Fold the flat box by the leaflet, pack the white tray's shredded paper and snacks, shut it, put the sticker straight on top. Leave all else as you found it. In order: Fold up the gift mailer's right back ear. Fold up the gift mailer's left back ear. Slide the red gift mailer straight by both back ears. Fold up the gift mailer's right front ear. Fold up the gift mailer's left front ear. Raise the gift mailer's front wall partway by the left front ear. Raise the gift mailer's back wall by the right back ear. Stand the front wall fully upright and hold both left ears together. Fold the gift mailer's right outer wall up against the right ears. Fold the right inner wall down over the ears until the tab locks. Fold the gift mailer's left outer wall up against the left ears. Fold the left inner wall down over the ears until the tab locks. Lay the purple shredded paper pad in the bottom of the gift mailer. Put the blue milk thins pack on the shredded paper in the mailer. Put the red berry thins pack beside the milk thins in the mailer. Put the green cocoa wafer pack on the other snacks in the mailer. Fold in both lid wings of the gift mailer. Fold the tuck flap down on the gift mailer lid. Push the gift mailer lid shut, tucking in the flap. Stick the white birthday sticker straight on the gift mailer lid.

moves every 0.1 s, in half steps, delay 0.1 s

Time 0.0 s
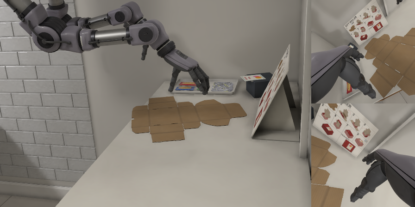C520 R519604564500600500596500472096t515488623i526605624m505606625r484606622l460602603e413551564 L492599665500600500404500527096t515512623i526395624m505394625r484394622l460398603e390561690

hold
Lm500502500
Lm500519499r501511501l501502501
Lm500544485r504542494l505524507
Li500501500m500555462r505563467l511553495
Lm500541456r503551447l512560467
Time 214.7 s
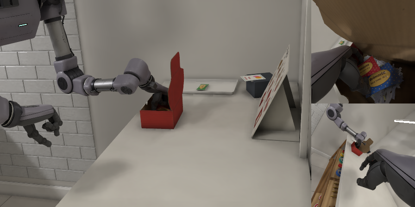C520 R422609496532592523551463577013t515527624i522566625m505544574r489540566l473538559e334597507 L496644620500600500425500434028t516483609i524424610m505456566r488458559l472461553e404610639

hold
Lt500502500i500499500
Li500499500
Lt500505504i500495505
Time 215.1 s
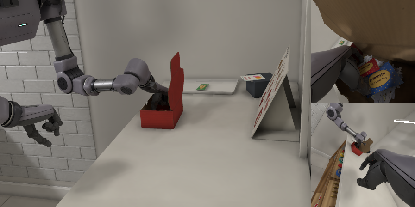C520 R422609496532592523551463577013t515527624i522566625m505544574r489540566l473538559e334598507 L496644620500600500425500434029t516485609i524423610m505456566r488458559l472461553e404610639

Lt500506504i500496504
Lt500506504
Lt500506504
L497504499
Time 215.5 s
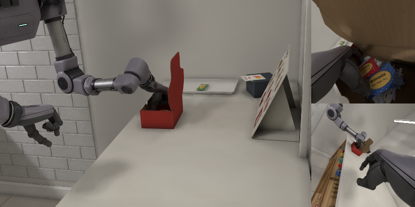C520 R422609496532592523551463577013t515527624i522566625m505544574r489540566l473538559e334597507 L496644620500600500425500434036t515489612i524419614m505456566r488458559l472461553e405610639

L497502499t501504503
L497500499
L499494498
L497470499t501501500
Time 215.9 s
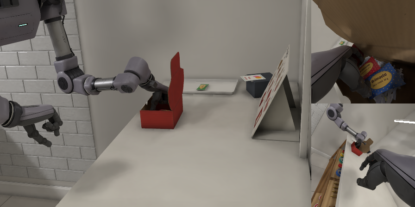C520 R422609496532592523551463577013t515527624i522566625m505544574r489540566l473538559e334598507 L496643620500600500425500434039t516492615i524419614m505456566r488458559l472461553e405610639

L497430499
L497410509t500497498m500500504r500501503l500501503
L499418527t499496498m500500506r500501505l500501504
L503444551m500500506r500501505l500501504
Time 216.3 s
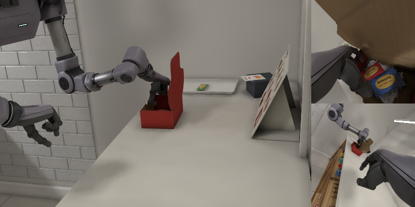C520 R422609495532592523551463577013t515527624i522566625m505544574r489540566l473538559e334597507 L495631621500600500425500434039t516492615i524419614m505457567r488458560l473461554e407609638

L506472578t499498499m500500504r500501504l500501503
L508494595
L513504602501504502500
L520510599500508500500m500500501l500500501
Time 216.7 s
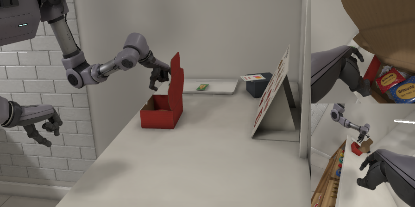C520 R422609495532592523551463577013t515527624i522566625m505544574r489540566l473538559e334597507 L497623636500600500425500434035t515488613i524419614m505457573r489460565l473462559e412608656

L528512592500514500500
L535516582500522500500
L543520575500528500500
L548522569500534500500
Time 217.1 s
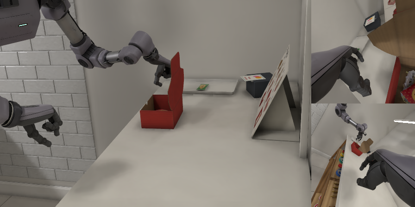C520 R422609496532592523551463577013t515527624i522566625m505544574r489540566l473538559e334597507 L502626655500600500419500442035t515488613i524419614m505457574r489460566l473462560e417594690

L554522563500536500500
L555522562499538498500
L555520562499538498500
L556518563499540498500
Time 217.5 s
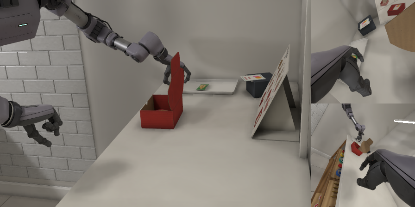C520 R422609495532592523551463577013t515527624i522566625m505544574r489540566l473538559e334597507 L513631669500600501407500464035t515488613i524419614m505457574r489460566l473462560e425570710

L557514561499538498500
L557510561500538500500
L556504563500538500500
L556500563499538498500
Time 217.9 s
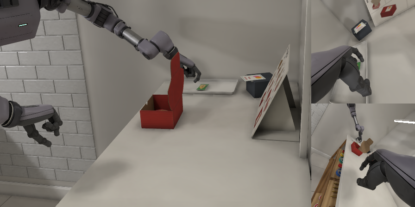C520 R422609496532592523551463577013t515527624i522566625m505544574r489540566l473538559e334597507 L525634682499600500400499492035t515488613i524419614m505457574r489460566l473462560e431557715

L555500562501536497500
L552502559502536499500
L552502559502536499500
L545500549500532500500
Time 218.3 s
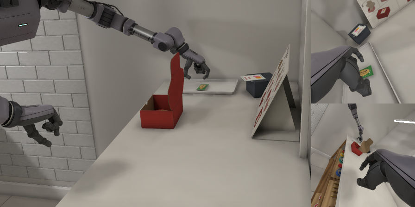C520 R422609496532592523551463577013t515527624i522566625m505544574r489540566l473538559e334598507 L537634696500600500402500519035t515488613i524419614m505457574r489460566l473462560e437559711

L525500524500520500500
hold
hold
hold
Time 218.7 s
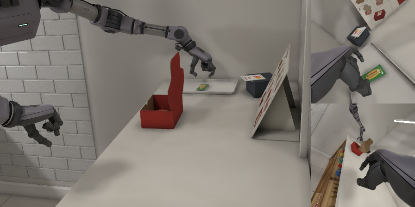C520 R422609495532592523551463577013t515527624i522566625m505544574r489540566l473538559e334598507 L543634702500600500406500534035t515488613i524419614m505457574r489460566l473462560e443563703

hold
L500506500t500499499i500501499
L500540500500502500500t501496496i500504496
L499570498t501496500i500504500
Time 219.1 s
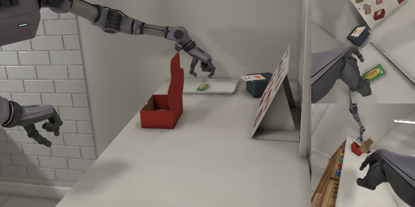C520 R422609496532592523551463577013t515527624i522566625m505544574r489540566l473538559e334597507 L543634702500600500406500534035t515488613i524419614m505457574r489460566l473462560e443563703

L500562493t501488498i499511497m500500498r500500498l500500498
L499532496t500498498i500502498m500499500r500500501l500501500
L501514502t500495499i500505498m500500499r500500499l500500499
L499514503t499504498i500496499m500500501r500500501l500500501
